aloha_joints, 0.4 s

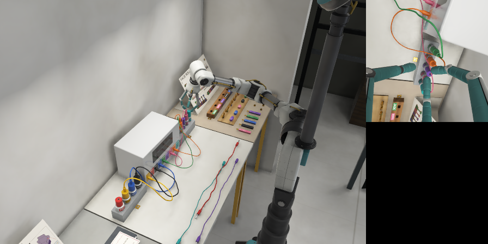R joints 80 43 -59 97 71 -108 61, 670 -288 1152, 23 -6 -97, 93 -27 24, 25, tips 0 -31 199, 13 7 200, -9 5 199. Torso joints 429. Base. Camera -36 1211 2341, 35 -71 -62, -90 -44 0
[1.392, 0.755, -1.023, 1.686, 1.237, -1.887, 1.064, 0.14, 0.000, -0.031, 0.199, 0.013, 0.007, 0.200, -0.009, 0.005, 0.199, 0.429, 0.000, 0.000, 0.000]

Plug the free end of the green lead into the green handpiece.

[1.432, 0.698, -1.070, 1.543, 1.266, -1.877, 1.039, 0.14, 0.000, -0.031, 0.199, 0.014, 0.008, 0.199, -0.009, 0.005, 0.199, 0.430, 0.000, 0.000, 0.000]
